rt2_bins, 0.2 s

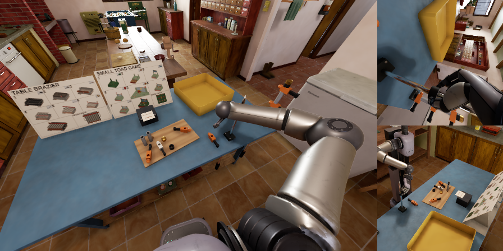R 524 -391 200, -14 -73 -67, 98 -18 0, 14, tips 13 21 104, 13 57 105, 6 38 53, -8 36 47. Base. Head -15 49. Camera 126 -23 658, 64 -17 -75, -26 -97 0

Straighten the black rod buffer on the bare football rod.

0 128 128 97 128 128 128 255 128 128 128 128 128 128 128 128 128 128 128 128 128 128 128 128 128
